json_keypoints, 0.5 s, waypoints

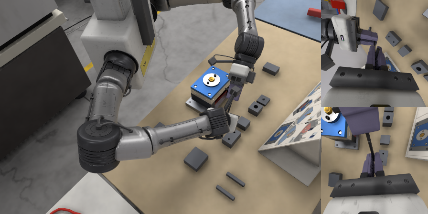R 435 -276 141, 16 62 -77, 97 -24 0, 6. L 451 -216 188, -20 -74 -64, 16 62 -77, 4. Base. Camera 459 -827 967, -25 55 -80, 96 22 -15
{"right": {"points": [416.0, -350.6, 233.1, 422.0, -272.8, 141.0, 447.3, -279.2, 141.0]}, "left": {"points": [474.0, -127.0, 264.2, 452.5, -208.9, 178.3, 448.7, -223.8, 196.8]}, "base": [0.0, 0.0, 0.000]}

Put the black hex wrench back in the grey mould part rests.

{"right": {"points": [416.0, -350.7, 233.2, 422.6, -273.1, 141.2, 446.7, -279.1, 141.1]}, "left": {"points": [474.0, -127.0, 264.2, 454.5, -200.8, 168.3, 446.7, -231.8, 206.8]}, "base": [0.0, 0.1, 0.000]}
